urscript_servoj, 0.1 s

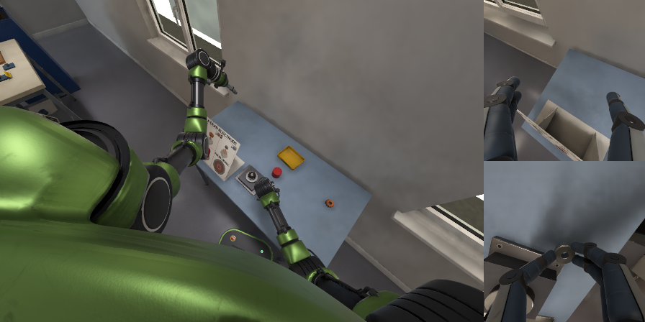R joints -42 -1 85 -22 -56 -139, 402 31 903, -10 -2 -99, -98 -15 11, 21, tips 0 -20 145, 12 18 146, -12 18 146. L joints 21 42 76 38 -97 67, 770 416 1261, 57 21 -80, 5 -97 -22, 126, tips 0 75 145, 12 -74 147, -12 -74 147. Torso joints 841. Camera 95 27 1829, 45 18 -87, 38 -93 0
servoj([-0.7278, -0.0205, 1.4836, -0.3775, -0.9820, -2.4277]) # right
rq_move(212) # right
set_thumb([0.000, -0.020, 0.145]) # right
set_index([0.012, 0.018, 0.146]) # right
set_middle([-0.012, 0.018, 0.146]) # right
servoj([0.3708, 0.7281, 1.3347, 0.6554, -1.6889, 1.1740]) # left
rq_move(0) # left
set_thumb([0.000, 0.075, 0.145]) # left
set_index([0.012, -0.074, 0.147]) # left
set_middle([-0.012, -0.074, 0.147]) # left
set_torso([0.841])

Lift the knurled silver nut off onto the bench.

servoj([-0.7264, -0.0345, 1.4156, -0.3990, -0.9058, -2.3905]) # right
rq_move(242) # right
set_thumb([0.000, 0.000, 0.137]) # right
set_index([0.012, 0.002, 0.141]) # right
set_middle([-0.012, 0.001, 0.140]) # right
servoj([0.3709, 0.7286, 1.3331, 0.6553, -1.6880, 1.1732]) # left
